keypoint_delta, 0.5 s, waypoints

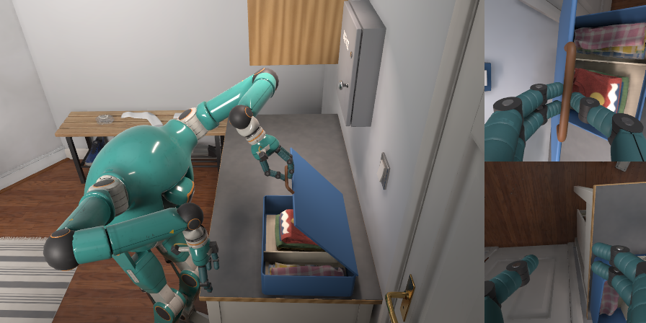R -134 983 790, 14 99 -1, 6 0 100, 60, tips 0 -39 145, 12 38 146, -12 38 146. L 101 838 1061, 57 79 -21, -81 58 0, 4, tips 0 12 145, 12 -9 147, -12 -9 146. Base. Camera 1187, -3 59 80, 100 4 0

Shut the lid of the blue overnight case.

R500500500500500496500500505t500500500i500500500m500500500 L488512502504497500497502500t500488494i500506498m500509497 B500500500
